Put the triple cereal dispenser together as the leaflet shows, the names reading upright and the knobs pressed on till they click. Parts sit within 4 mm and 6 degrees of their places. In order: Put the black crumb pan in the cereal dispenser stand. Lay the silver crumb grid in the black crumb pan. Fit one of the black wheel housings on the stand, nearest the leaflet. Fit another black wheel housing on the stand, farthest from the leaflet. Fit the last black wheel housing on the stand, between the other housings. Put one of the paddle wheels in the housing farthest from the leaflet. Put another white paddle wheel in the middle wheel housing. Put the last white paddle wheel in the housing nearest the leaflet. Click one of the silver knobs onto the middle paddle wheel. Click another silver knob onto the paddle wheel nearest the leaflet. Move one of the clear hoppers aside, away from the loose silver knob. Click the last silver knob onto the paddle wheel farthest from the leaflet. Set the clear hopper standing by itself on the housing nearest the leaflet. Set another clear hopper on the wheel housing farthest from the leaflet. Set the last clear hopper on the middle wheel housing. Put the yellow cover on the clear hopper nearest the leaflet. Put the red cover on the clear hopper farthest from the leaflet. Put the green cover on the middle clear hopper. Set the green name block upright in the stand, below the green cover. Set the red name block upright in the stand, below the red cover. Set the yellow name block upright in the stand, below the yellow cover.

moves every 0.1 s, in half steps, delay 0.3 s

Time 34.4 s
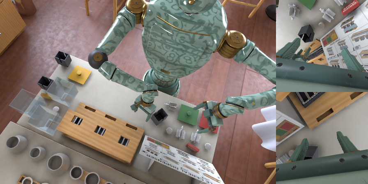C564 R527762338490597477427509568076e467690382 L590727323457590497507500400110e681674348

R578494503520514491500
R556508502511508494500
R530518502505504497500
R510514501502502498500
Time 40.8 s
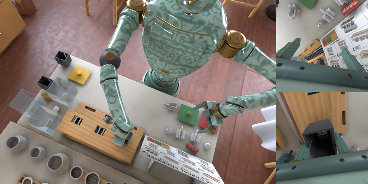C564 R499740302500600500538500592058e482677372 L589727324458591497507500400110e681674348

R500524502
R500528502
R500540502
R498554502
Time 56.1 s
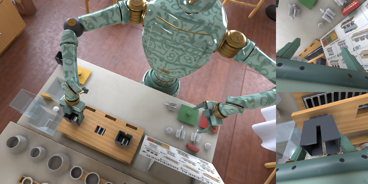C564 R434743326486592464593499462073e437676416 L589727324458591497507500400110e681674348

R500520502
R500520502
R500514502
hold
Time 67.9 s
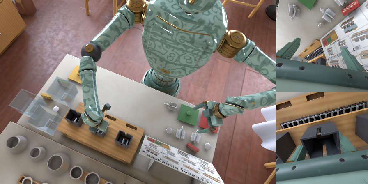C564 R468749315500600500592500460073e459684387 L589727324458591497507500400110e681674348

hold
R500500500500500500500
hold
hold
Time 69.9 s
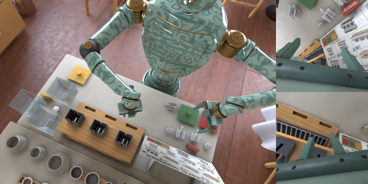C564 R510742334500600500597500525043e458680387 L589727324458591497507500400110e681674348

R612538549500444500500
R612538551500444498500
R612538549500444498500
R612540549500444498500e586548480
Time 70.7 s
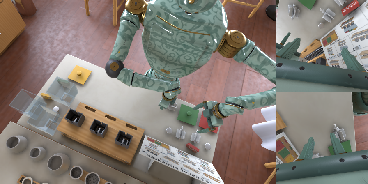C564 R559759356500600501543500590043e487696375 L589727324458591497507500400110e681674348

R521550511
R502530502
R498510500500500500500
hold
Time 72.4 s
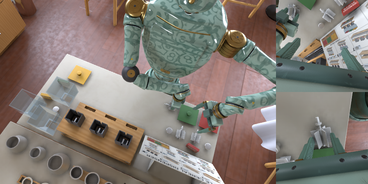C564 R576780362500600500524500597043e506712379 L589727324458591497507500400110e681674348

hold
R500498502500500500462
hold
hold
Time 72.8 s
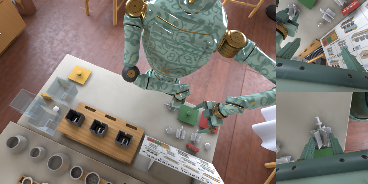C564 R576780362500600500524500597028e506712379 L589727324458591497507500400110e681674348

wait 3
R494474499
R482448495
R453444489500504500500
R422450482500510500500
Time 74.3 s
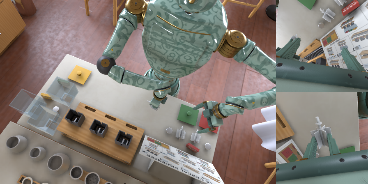C564 R542758354500600500552500585028e476697380 L589727324458590497507500400110e681673348

R406460478502538502500
R406460478500538502500
R406460478500538500500
R406458480502538500500
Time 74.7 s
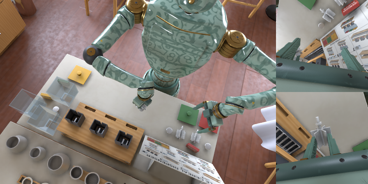C564 R521749349501600500574500567028e461689387 L589727324458590497507500400110e681674348

R406460480502538502500
R406460478500536502500
R406460478500536500500
R406460478500538500500
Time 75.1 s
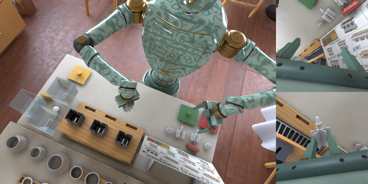C564 R500740344501600500591499542028e450680396 L589727324458591497507500400110e681674348

R408460478500538502500
R408460478500536502500
R406460480500536502500
R406460480500538500500
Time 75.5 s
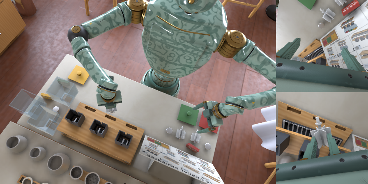C564 R480732339501600500599499515028e444674403 L589727324458591497507500400110e681674348

R404460478500538500500
R404462478500536502500
R405466476500532502500
R408476478500526502500
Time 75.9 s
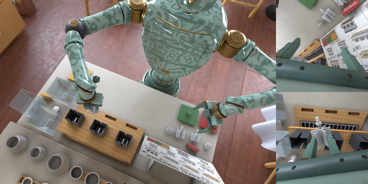C564 R459723334501600500599499486028e443669406 L589727324458591497507500400110e681674348

R430508484500516502500
R459540490500508502500
R481554495
R496550497
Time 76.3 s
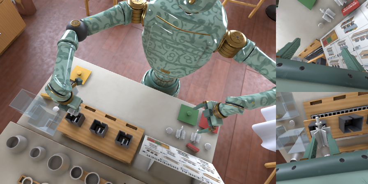C564 R439717329501600500594499465028e445666402 L589727324458591497507500400110e681674348

R502530500498500502500
hold
hold
R502500500
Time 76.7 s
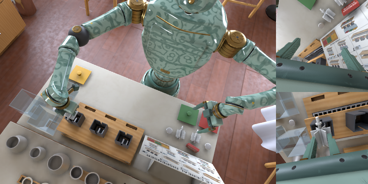C564 R435728328501600500593499463028e446672400 L589727324458591497507500400110e681674348

hold
hold
hold
R502498500
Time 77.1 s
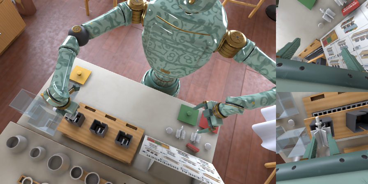C564 R435728328500600499593499462028e446672401 L589727324458591497507500400110e681674348

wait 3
R502506502500502500500
R503512505
hold
R502502502
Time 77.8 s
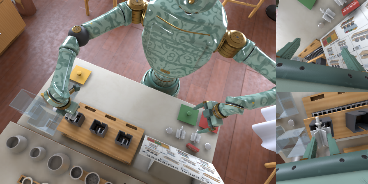C564 R435728328500600500593500462028e446672400 L589727324458591497507500400110e681674348

R500506500
R500516500
R502528500
R502536502
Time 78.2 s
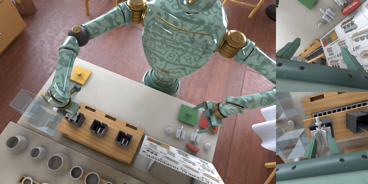C564 R436730328500600500592500462028e446673401 L589727324458591497507500400110e681674348

R500544502
R500552502
R500550500
R500542500
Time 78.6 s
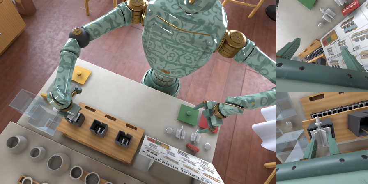C564 R436736328500600500592500462028e446676401 L589727324458591497507500400110e681674348

R500524502
R500506502
hold
hold
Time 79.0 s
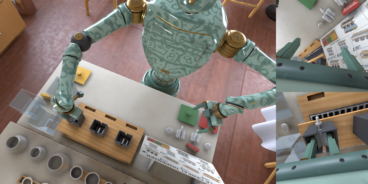C564 R436747328500600500592499462028e447682400 L589727324458591497507500400110e681674348

R500504502500500500510
R500504502500500500504
hold
hold
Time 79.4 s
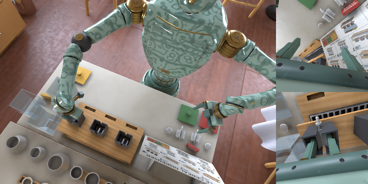C564 R436747328500600500592499462030e447682400 L589727324458591497507500400110e681674348

hold
hold
hold
R500498500
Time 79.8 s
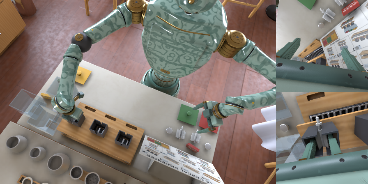C564 R435748328500600500592500462032e447682400 L589727324458591497507500400110e681674348

R500496500
hold
R500498502
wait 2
R500472500
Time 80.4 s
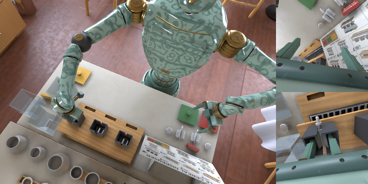C564 R435748328500600500592499462032e447682400 L589727324458591497507500400110e681674348

R502444502
R502430510498500500500
R507434523498496500500
R516452555491478495500
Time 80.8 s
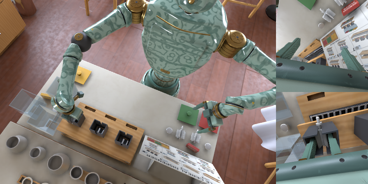C564 R435745328500600500592500462032e447681400 L589727324458591497507500400110e681674348

R526474585483456491500
R530484601477444491500
R533484604473438490500
R535486602471434494500
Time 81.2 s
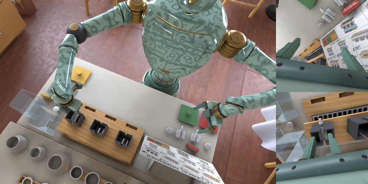C564 R437732334502600496595497469032e440675410 L589727323458590497507500400110e681674348

R535486602470434498500
R534486600468438499500
R532486596470444500500
R527488579480462499500
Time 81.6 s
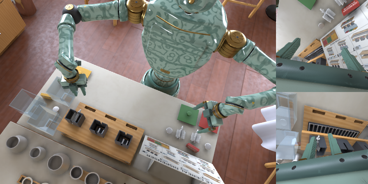C564 R444729356512597479599491515032e432677441 L589727324458590497507500400110e681674348

R518492557490480499500
R510496530496492499500
hold
hold
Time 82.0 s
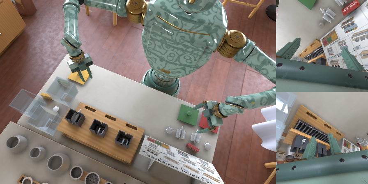C564 R450726376522591466586499552032e435672468 L589727324458590497507500400110e681674348

hold
hold
B500499500
B500494500
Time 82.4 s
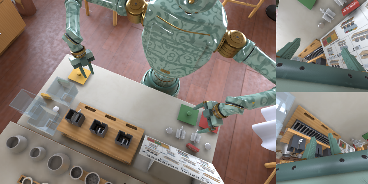C564 R451726380523591465584500555032e436671472 L589727324458591497507500400110e681674348

B500483500
B500472500
B501463500
B501456500
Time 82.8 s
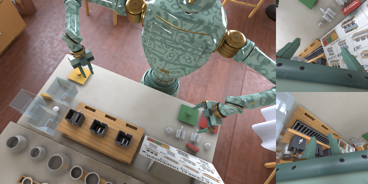C564 R449725380523591465584500555032e435671472 L588727324457590497507500400110e680674349

B500454500
B500455500
B501459500
R502500500 B501466500
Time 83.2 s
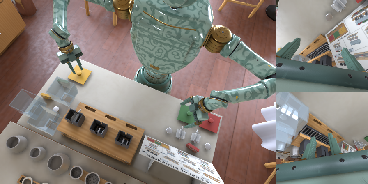C564 R433726387523591465584500555032e421671478 L571727331458591497507500400110e666674355

B500476500
B500488500
hold
hold
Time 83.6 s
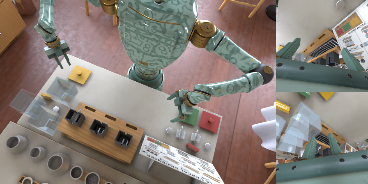C564 R417726393523591465584500555032e404671485 L556727337458591497507500400110e649674361

hold
hold
hold
hold
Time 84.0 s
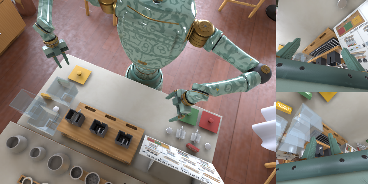C564 R416726393523591465584500555032e402671486 L555727337458590497507500400110e646674362

L520514491500496498460
L541530482503490496460
L563544473505474495460
L580556463507458491472
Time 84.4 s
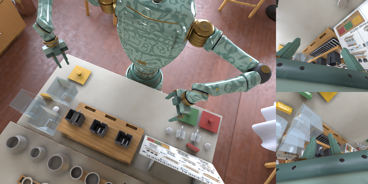C564 R416726393523591465584500555032e402671486 L555727337458591497507500400110e646674362

L589562459508448487500
L591564457508442487500
L591564457506440487500
L593566457504440488500
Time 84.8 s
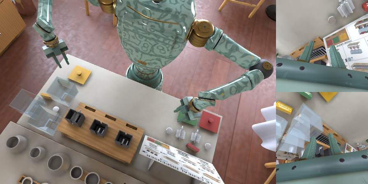C564 R416726393523591465584500555032e402671486 L570738330464593492531504405043e651675368

L593568457501440490500
L589568459499440492500
L578570463499446494500
L563570471497456495500
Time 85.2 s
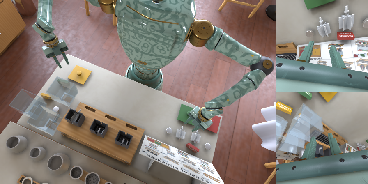C564 R416726393523591465584500555032e402671486 L590753320478596483570504429043e654676373

L537562483497472495500
L513546494498486498500
L500524498
hold
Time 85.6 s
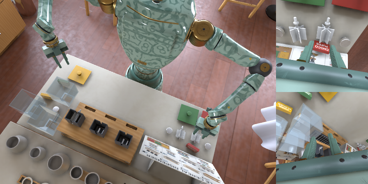C564 R416726393523591465584500555032e402671486 L606768313489597477591501459043e654678372

hold
hold
hold
hold
hold
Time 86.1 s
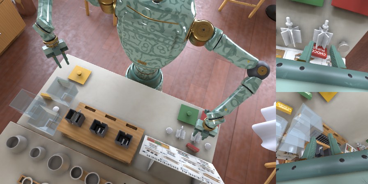C564 R416726393523591465584500555032e402671486 L606773312490597476593500462043e652680370

hold
L498512500
L498524500500500502500
L498528498
L498522498
L500512500e495498493
hold
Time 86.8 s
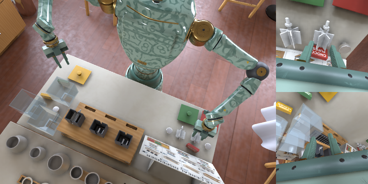C564 R416726393523591465584500555032e402671486 L606775312490597476593500462043e651681369

hold
L500500502500500500460
L500500500500500500460
L500500500500500500465
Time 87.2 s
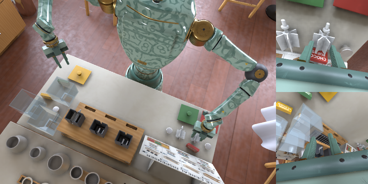C564 R416726393523591465584500555032e402671486 L606779312489596476593501462043e650682368

hold
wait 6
L502474500
L500444500
L500416500
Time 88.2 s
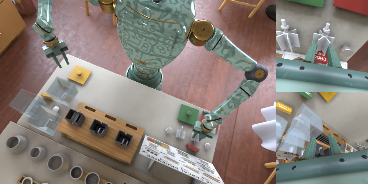C564 R416726393523591465584500555032e402671486 L606779312489596476593501462028e650682368

L500402500
L500396500
L498394500
L492394499
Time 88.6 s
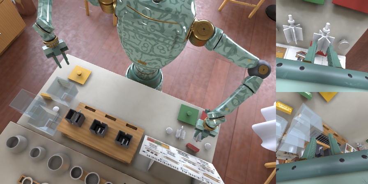C564 R416726393523591465584500555032e402671486 L606768312489596476593501462028e653678372

L482398499
L456412500
L429430502500498500500
L409450501
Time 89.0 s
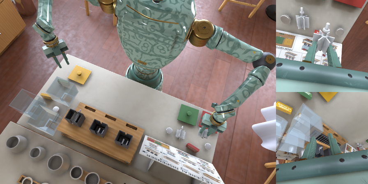C564 R416726393523591465584500555032e402671486 L605745312489596476593501462028e657673378

L399468501
L394482503e446498427
L394488503
L393492502
